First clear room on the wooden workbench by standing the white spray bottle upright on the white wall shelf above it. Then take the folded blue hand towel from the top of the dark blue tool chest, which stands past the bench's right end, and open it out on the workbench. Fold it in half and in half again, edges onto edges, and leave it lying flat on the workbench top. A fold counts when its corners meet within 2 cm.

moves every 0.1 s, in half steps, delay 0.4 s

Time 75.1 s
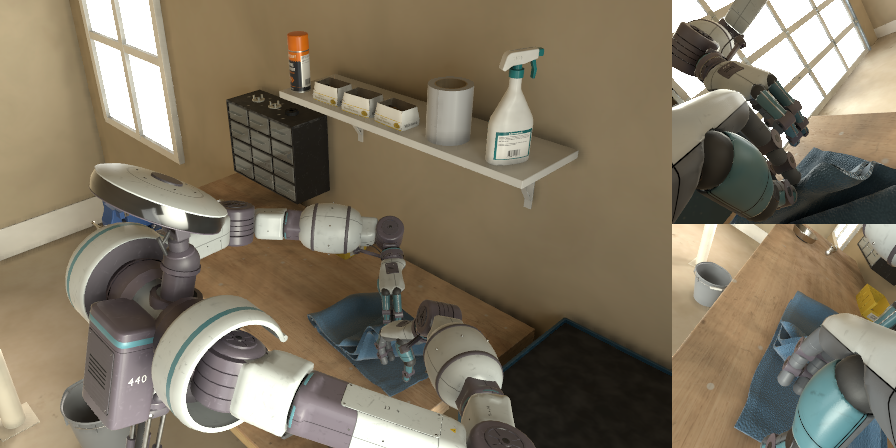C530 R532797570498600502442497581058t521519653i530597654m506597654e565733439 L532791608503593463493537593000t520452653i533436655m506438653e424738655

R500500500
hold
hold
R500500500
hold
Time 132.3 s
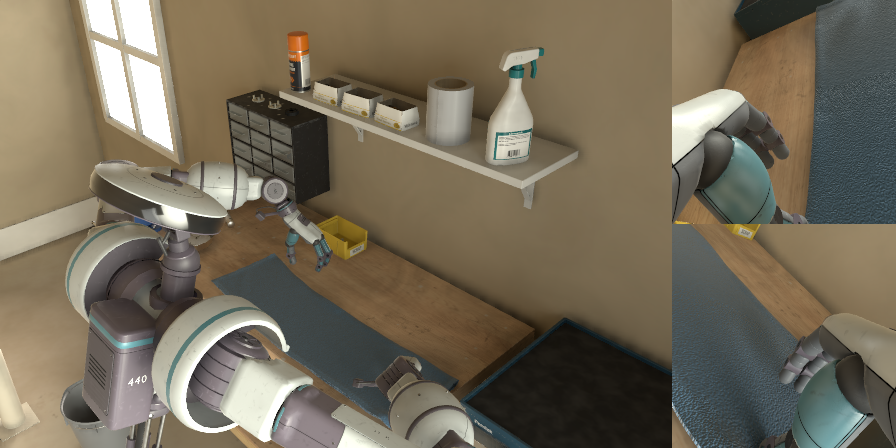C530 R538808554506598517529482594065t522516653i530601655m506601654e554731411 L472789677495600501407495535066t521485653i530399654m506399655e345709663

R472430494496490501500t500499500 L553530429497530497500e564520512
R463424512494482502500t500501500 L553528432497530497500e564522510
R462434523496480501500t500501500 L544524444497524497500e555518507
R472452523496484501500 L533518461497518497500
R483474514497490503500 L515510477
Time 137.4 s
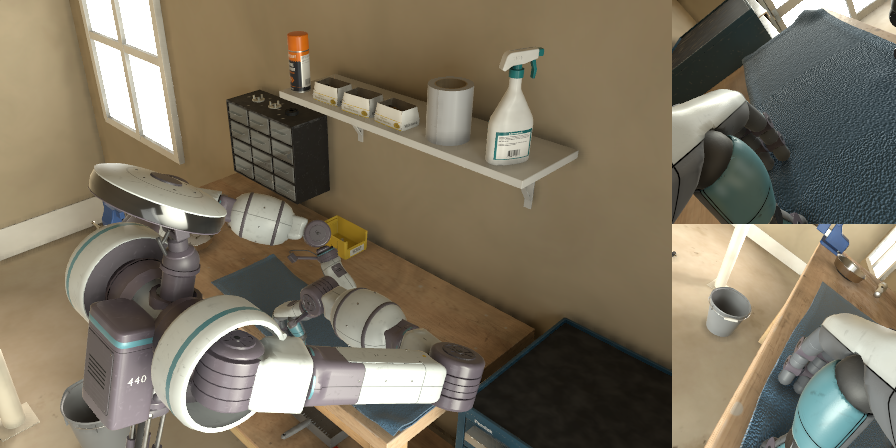C530 R463811612498600503432497573061t521516653i529598655m506598654e558747508 L498812643502600498432503573060t521484653i530403654m506403654e376723666

Rt501505500i500494500m500495500 Li500504500m500504500
Rt501505500i500494500m500495500 Lt500495500i500504500m500505500
Rt501505500i500494500m500495500 Lt500495500i500504500
Rt501505500i500493500m500495500 Lt500495500i500504500m500505500
Rt500506500i500493500m500495500 Lt501495500i500504500m500505500
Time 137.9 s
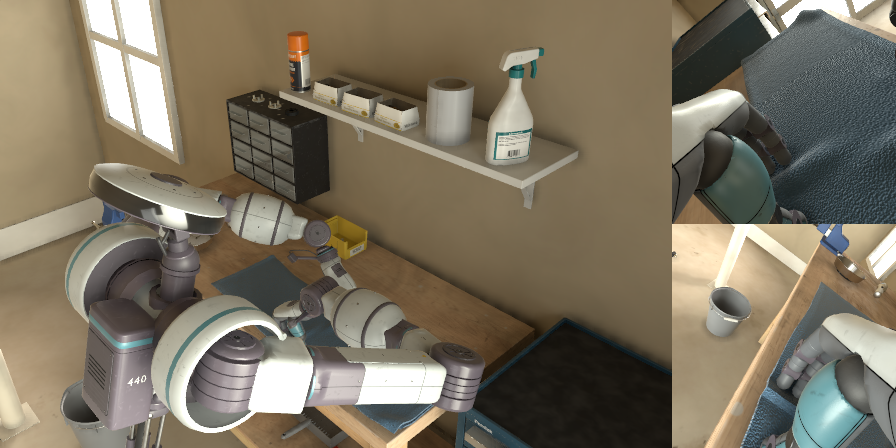C530 R463811611498600503432497573053t521518653i529591655m506591654e558747508 L498812643502600498432503573052t521480653i530408654m506408654e376723666

Ri501493500m500495500 Lt501495500i500505500m500505500
Rt500506500i501492499m500495500 Lt501495500i500505500m500505500
Rt501506500i500492499m500495500 Lt500494500i500505500m500505500
Rt501507500i500493499m500495500 Li500505500m500505500
Rt501507500i500494500m500495500 Lt500494500i500505500m500505500
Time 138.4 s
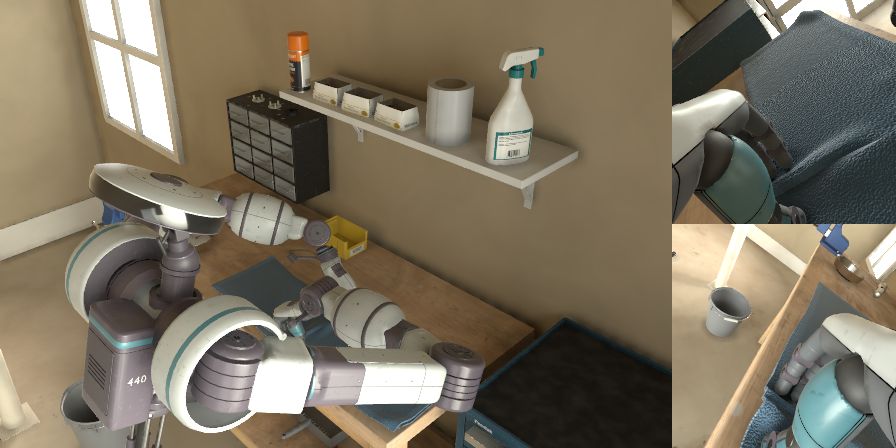C530 R463811612498600503432497573042t521522653i529583655m506585655e558747508 L498812643502600498432503573043t521477653i530413655m506414655e376723666

Rt500507500i500495500m500495500 Lt500494500i500505500m500506500
Rt500508500i500494500m500495500 Lt500494500i500506500m500506500
Rt500508500i500493500m500495500 Lt500493500i500506500m500506500
Rt501509500i500493500m500495500 Lt500493500i500506500m500506500
Rt501509499i500492499m500494500 Lt500493499i500506499m500506499
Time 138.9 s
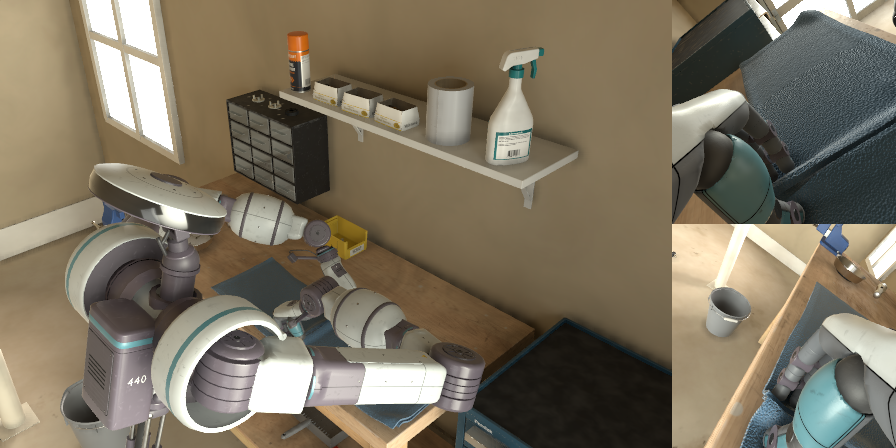C530 R463811612498600503432497573027t521528654i530574655m506576655e558747508 L498812643502600498432503573029t521471654i530421655m506422655e376723666

Rt501504499i500492499m500494500 Lt500492499i500507499m500507499
Ri500496499m500494499 Lt501497499i500506499m500507499
Rm500493499 Li500505500m500506500
Rm500493499 Li500505500m500507499
Rm500493499 Li500506500m500502499
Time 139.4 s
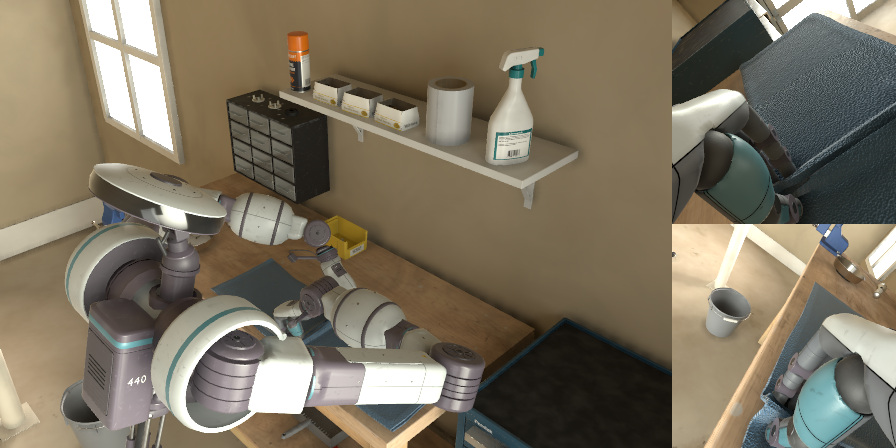C530 R463811612498600503432497573014t521534654i530567656m506569655e558747508 L498812643502600498432503573015t521465654i530429655m505429655e376723666

Rt502517496i499489496m501495497 Li500507499
Rt503530491i499481492m501492494 Lt501493499i500505498m501504498
Rt505539486i498475489m501489493 Lt502480495i499513495m501509497
L500506503t503468490i499519491m501513495
Lt504465487i499523489m501513493
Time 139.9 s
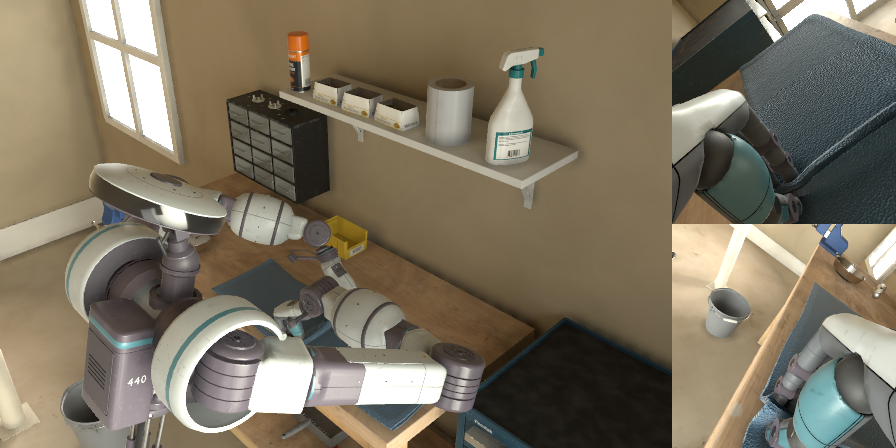C530 R463811612498600503432496573010t521534654i530565655m505564656e558748508 L498812643503600498432503573011t521465653i530434656m505433655e376723666

Rt505537486i497477489m502489495 Lt504465487m501513493
Ri497476489m502488495 Lm501513494
R502500499 L501498502i499523489
R503488497t505538486m501488494 L504486502t505465487i500524489m502513494
R507466497497500500500m501487494 L506464501501500502500m503513494
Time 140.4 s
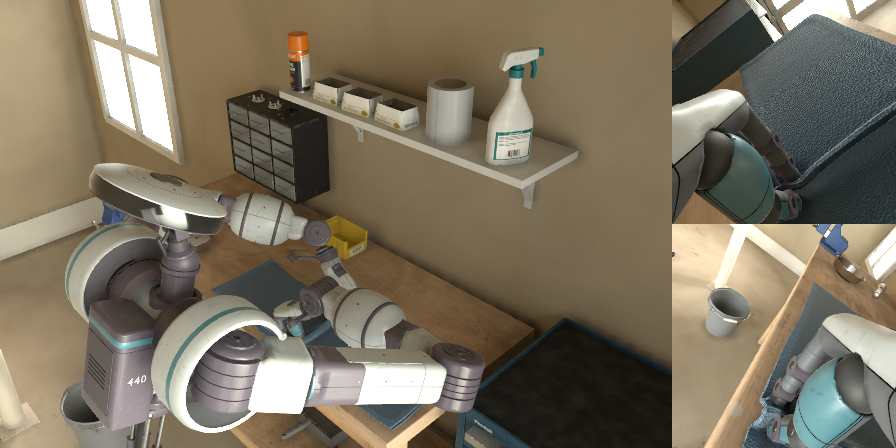C530 R463811612498600503432496573005t521537653i531562655m505563654e558747508 L498812643502600498432503573005t521462653i530437655m506437654e376723666

R509444495 L509440498i498525489e503468503
R511420494497500497500t505539486 L512416493501500502500t504464486e504456505
R512408490t505540485 L514404491503500503500m501513493e507454505
R517402489496500498500 L517400489t504463486i498524489m500513493e511456504
R521400488m499487493 L523398487e515454503
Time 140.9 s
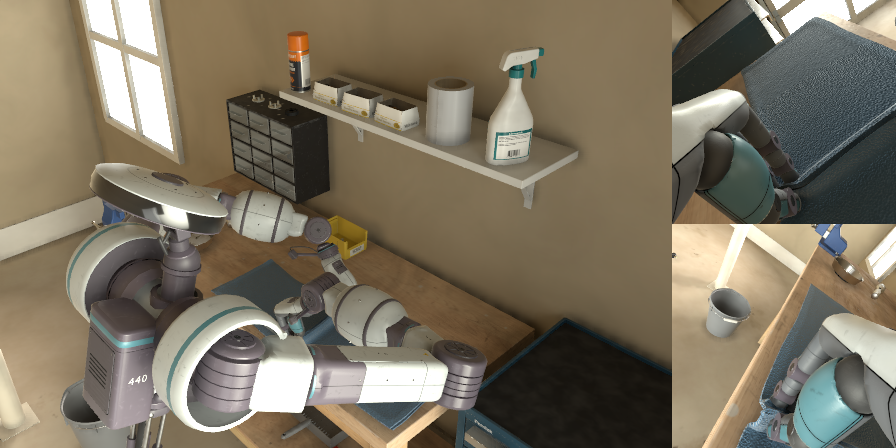C530 R464805612498600502432497573005t521537654i530561655m508562655e559744508 L499805643502600498432503574004t522462653i530437655m506438655e376720667

R526402487 L527398483501500502500t504462486
R527404483 L531400480i498524489
R529402482e518438478 L531400478e528458500
R531402480 L532400476t504461485e530456499
R531404480 L534402478e532454498
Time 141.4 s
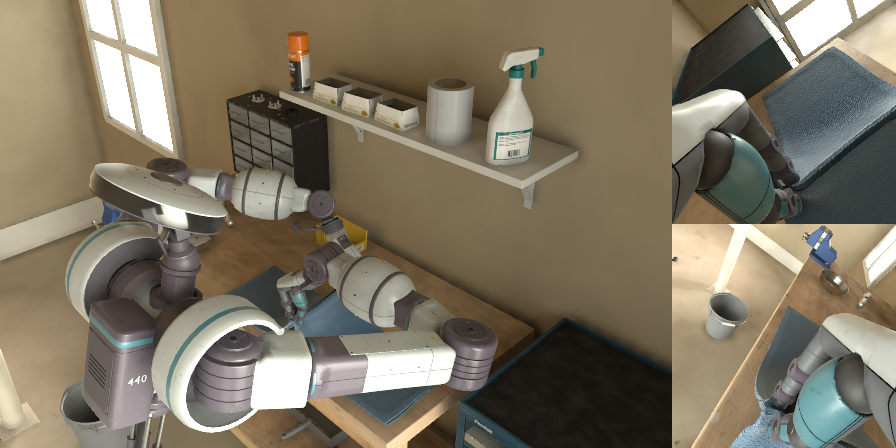C530 R468783609500600501432499573005t521537654i530562655m507562655e563732507 L503783640501600499432501573004t521463654i530438655m506438655e377711668

R529404479 L532404476e532460498
R532404479 L532404479e533458496
R532404479 L532402479e535456495
R534404478 L537402475e538454493
R535408474 L536408471e542458492
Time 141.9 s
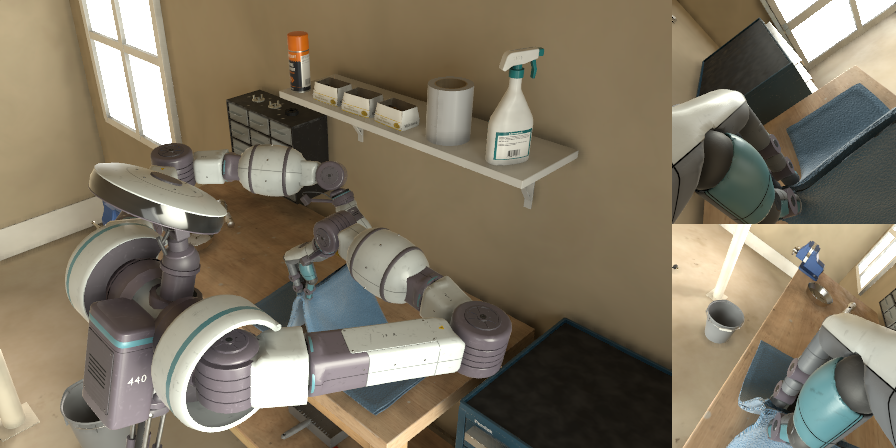C530 R476756603500600501432499573005t521537654i530562655m506562655e568714500 L511756634500600500432500573004t521463654i530438655m506438655e385698667

R540408470 L542410466e547454488
R543414468 L545414464e553454486
R545416464 L548416461e556456483
R548420461 L549420458e557460482
R550420460499502498500 L550420457e559454478
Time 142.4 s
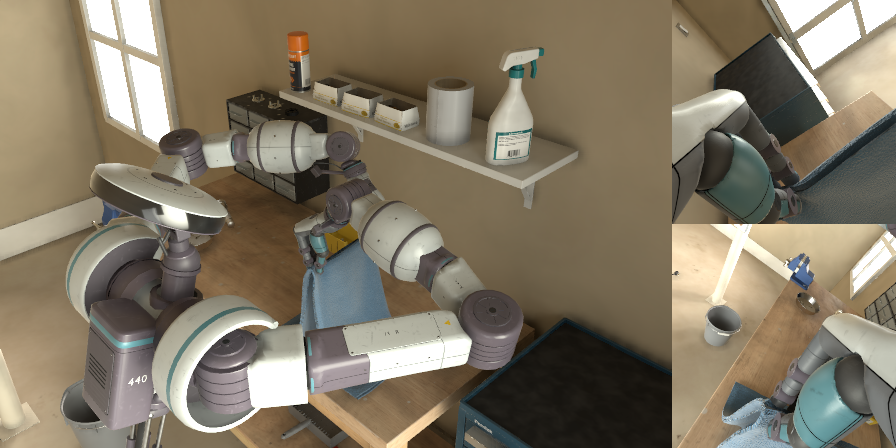C530 R485732597500600501432499573005t521537654i530562655m506562655e570703491 L520732628500600500432500573004t521463654i530438655m506438655e395687665

R550424460 L552424456
R550434457 L550432454
R550444454 L551444451
R547460457497500500500 L548460454e550472475
R544474462 L543474460e545474476
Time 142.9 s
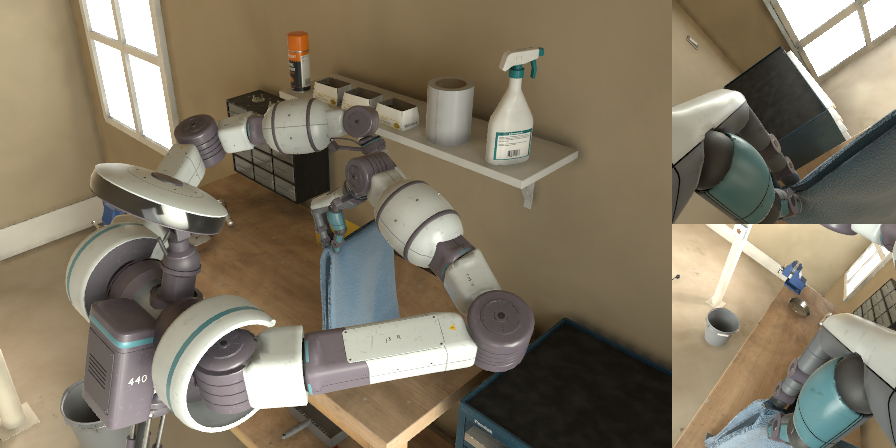C530 R497711587500600501432499574005t521537654i530562655m506562655e571694479 L533711617500600500432500573004t521463654i530438655m506438655e410676660

R531486472 L531486472
R519492482 L519492482
R507496492 L509496492
R502498499 L502498499
hold
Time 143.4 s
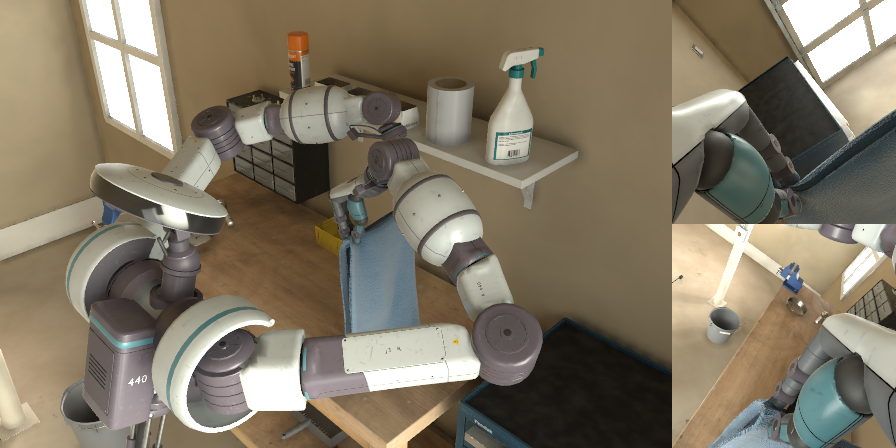C530 R508702577500600500432500574005t520537654i530562655m506562655e571693467 L544702607499600500432499574004t521463654i530438655m506438655e422669654

hold
hold
hold
hold
hold
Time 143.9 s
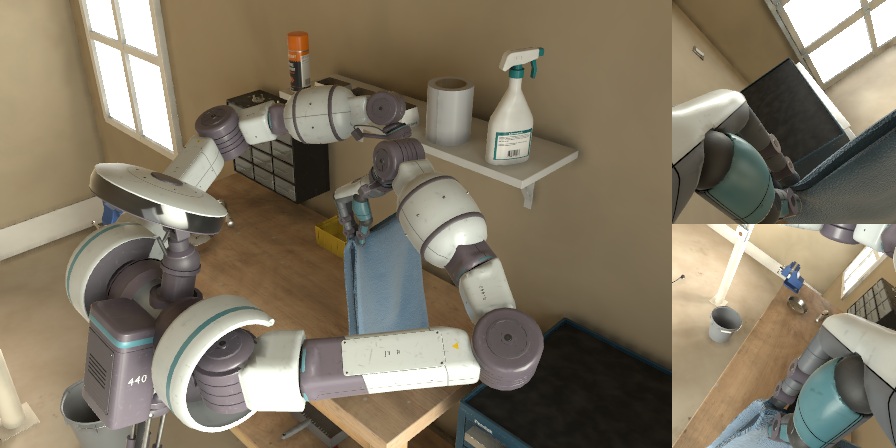C530 R509701576500600500432500574005t520537654i530562655m506562655e571693466 L545702605500600500432500574004t521463654i530438655m506438655e424669653

R497498500
hold
hold
hold
hold
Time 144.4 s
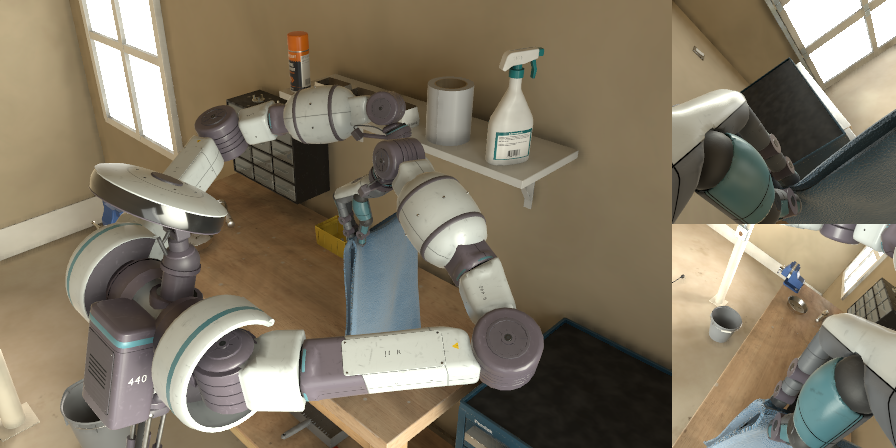C530 R509701576500600500432500574005t520537654i530562655m506562655e571693466 L545702605500600500432500574004t521463654i530438655m506438655e424669653

hold
R500500500
hold
hold
hold
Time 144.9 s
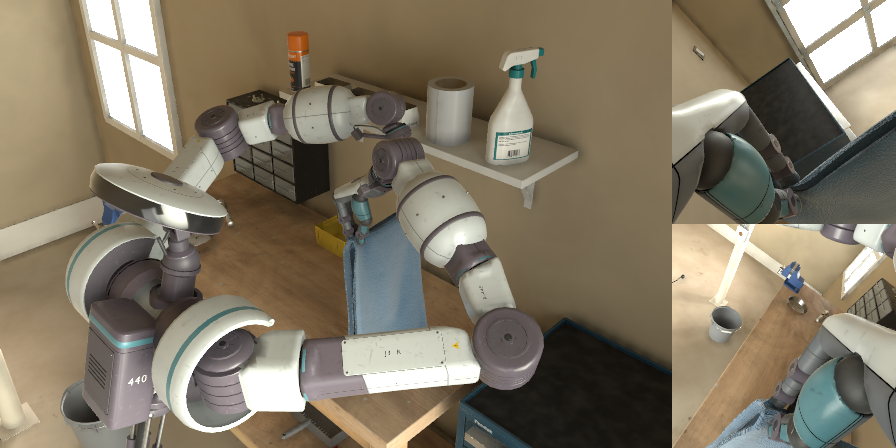C530 R508701576500600500432500574005t520537654i530562655m506562655e571693466 L545702605500600500432500573004t521463654i530438655m506438655e423669653

hold
hold
hold
hold
hold
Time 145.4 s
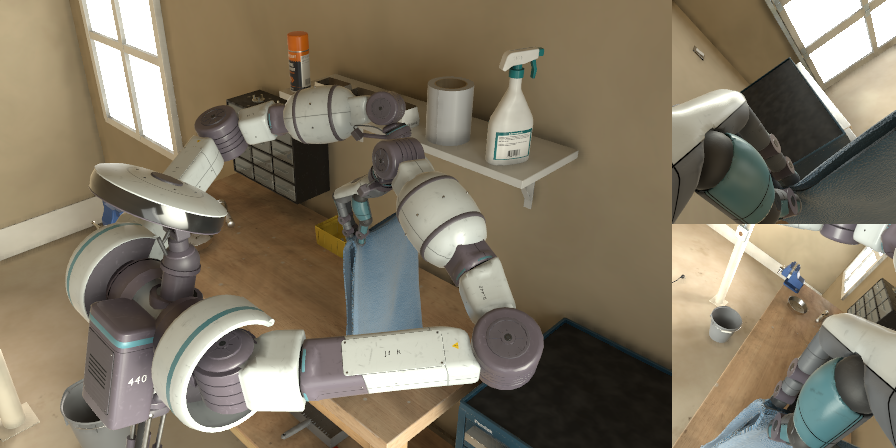C530 R508701576500600500432500574005t520537654i530562655m506562655e571693466 L545702605500600500432500573004t521463654i530438655m506438655e423669653

hold
hold
hold
hold
hold
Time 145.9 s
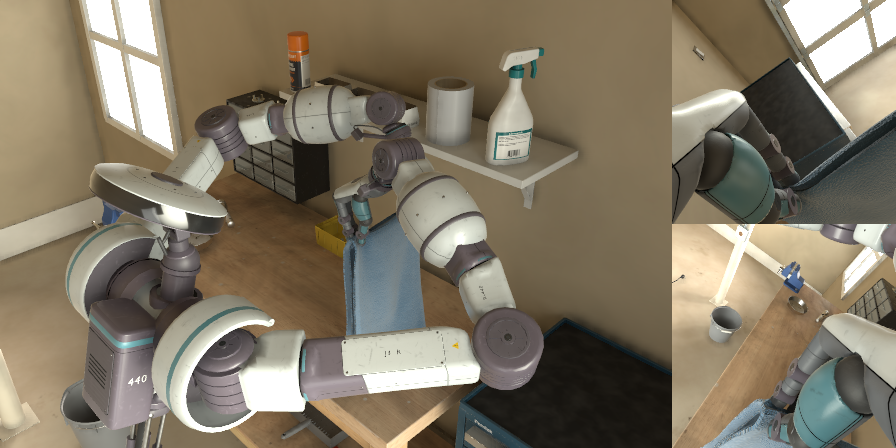C530 R508701576500600500432500574005t520537654i530562655m506562655e571693466 L545702605500600500432500573004t521463654i530438655m506438655e423669653

hold
hold
hold
hold
hold
